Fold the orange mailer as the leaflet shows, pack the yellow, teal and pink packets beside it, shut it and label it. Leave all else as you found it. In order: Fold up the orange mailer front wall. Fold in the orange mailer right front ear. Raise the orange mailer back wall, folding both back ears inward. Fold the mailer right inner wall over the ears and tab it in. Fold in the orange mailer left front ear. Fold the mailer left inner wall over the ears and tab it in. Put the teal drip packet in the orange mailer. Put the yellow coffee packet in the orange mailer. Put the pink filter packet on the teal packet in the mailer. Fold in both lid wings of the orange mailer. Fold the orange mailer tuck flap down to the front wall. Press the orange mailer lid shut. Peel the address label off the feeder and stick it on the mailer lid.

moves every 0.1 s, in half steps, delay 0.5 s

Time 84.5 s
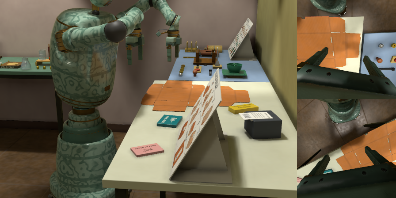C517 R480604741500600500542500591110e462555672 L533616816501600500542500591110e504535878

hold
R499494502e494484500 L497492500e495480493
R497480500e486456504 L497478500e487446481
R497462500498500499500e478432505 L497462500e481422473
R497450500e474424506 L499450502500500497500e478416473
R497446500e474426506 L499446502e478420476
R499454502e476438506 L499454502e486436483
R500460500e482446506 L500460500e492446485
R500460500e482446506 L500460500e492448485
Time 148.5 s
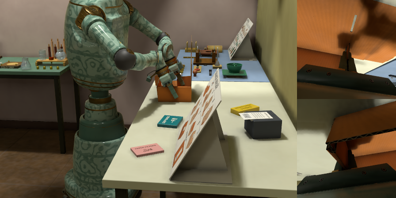C517 R530647731546588492513502599009e470586674 L545647791545589493514500599002e521596867

R501516493 L500494500501500511500
R501528493 L500494500
R501538493499504502509
R501550493e499516510 L498498499
R502554491
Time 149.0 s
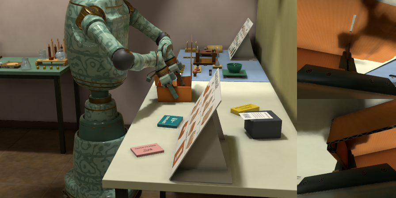C517 R530647731547588494513499599009e469586673 L545647791545589493514500599002e521596867

R501542493 L501498498500500500500
hold
hold
hold
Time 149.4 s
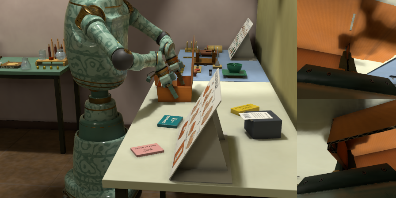C517 R530649731547588495513499599010e468586673 L545646791540591494515500599002e522595867

hold
R504518493498504496490
R504502493 L503498497500500500540
R504498493 L501498498500500500540
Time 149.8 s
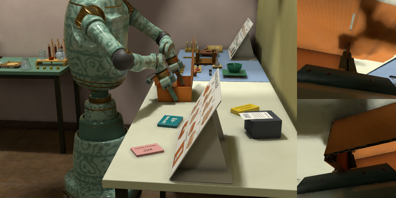C517 R530650731545589495513499599010e469586674 L545646791540591494515500599002e522595867

R504498495498502496500 L499498502500500500540
hold
L501500493
L498502453499500492500
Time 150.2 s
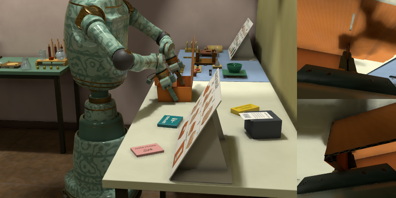C517 R530650730545589494514499599009e469587673 L545646791540591494515500599004e522595867

L498502416499500486500
L510502414499500489500
L525500434
L520500467
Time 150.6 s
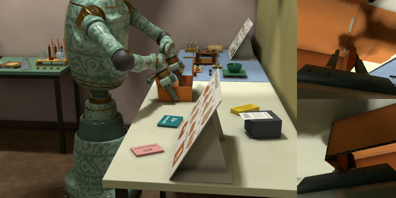C517 R530650730546589494514500599009e469587673 L545646790540591494515500599044e522595866

L503494490
L479468506
L458440512
R498500499 L450426515e510488506
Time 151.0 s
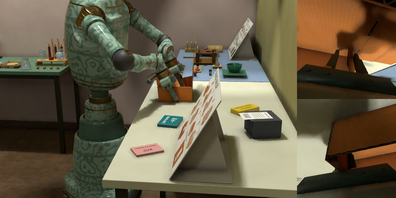C517 R530650730546589493515500599009e469587673 L547646776547588494514499599044e523598850

R500502494 L445430518502500504488e514482502
R500500482 L429454521503500518500e513482500
R502500464498502499500 L414476524505500531481
R502500454 L404492526507502541500
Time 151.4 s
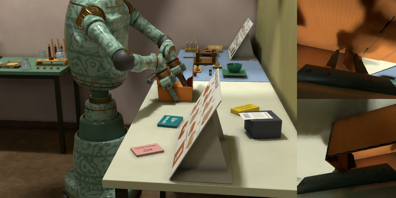C517 R530650730546588493515500599008e469587673 L544640774547588493515500599044e523598850

R500500450500502497500 L400498528509502545484
R500500450500502497500 L399500529508502546500
R501500453498502499500 L404500529508502543500
R502500470 L439500519507500529500
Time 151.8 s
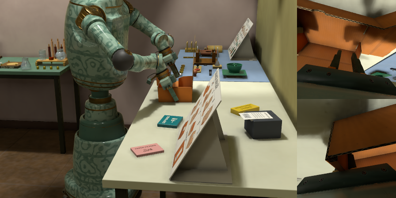C517 R530650726546589493515500599008e467585671 L529629779536593494515501599016e526594851

R501500490 L478500507
hold
hold
hold
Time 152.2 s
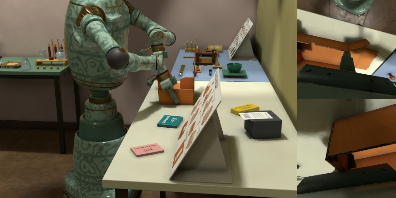C517 R530650716546589493516500599008e461582666 L509629784505600498517501599000e528590852

L500542500
L506578502e449566522
L527568523
R500500500 L554538538
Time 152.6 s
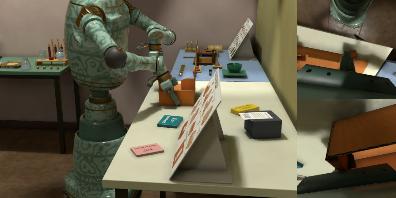C517 R530650714546589492517500599008e461582666 L506629785500600500517500599000e529590852

L576514525
L586502498e505494504
L576502460e511500462
L553498429e514502428
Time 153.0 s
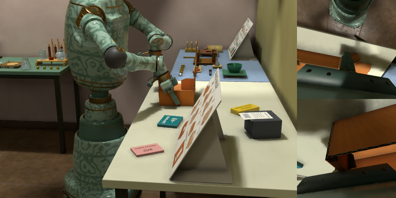C517 R530650714546589492517500599008e461582666 L509640787500600500517500599000e521599857

R500500500500498497500 L513496414
L478498415
L458500438
L456492465
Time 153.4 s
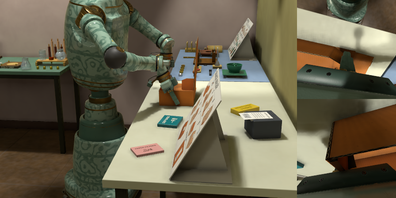C517 R530650714545589492518500598008e461582666 L525642786500600500517500599000e522598858

L479454487
L509420505498500496500e536450502
L546434532496500480500e527462533
L577468555493500462500e508492565
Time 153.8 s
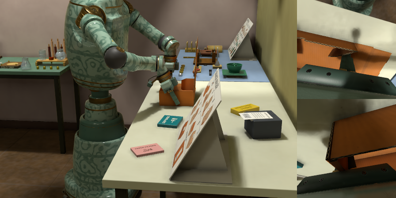C517 R530650714546589492516500599008e461582666 L522642769500600501517499599000e523598841

Re503498500 L592492568492500451500e488514582
L593506567492500448500
L582534546494500461500
L566562522498500477500
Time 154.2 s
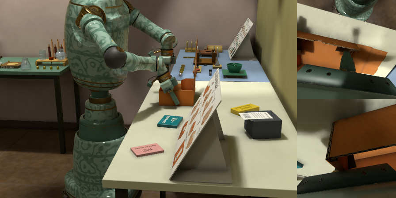C517 R530650714545589492517500599008e461582666 L527630772511599498517500599000e528591842

L535568490499500489500
L504558461
L486534430
L486514412
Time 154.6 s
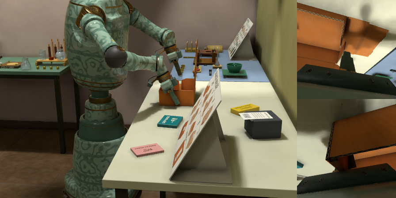C517 R530650714546589492517500599008e461581666 L546634784540591493517500599000e523596858

L504508419
L517508441
L516500469
L502494491
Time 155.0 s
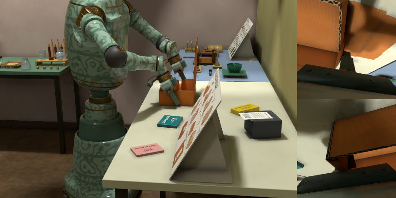C517 R530650714544589492518500598008e462581666 L547643773543590492517500599000e520601852

L477464512e505494510
L454434526e506494521
L449424541497502503500
L459434554492502509500
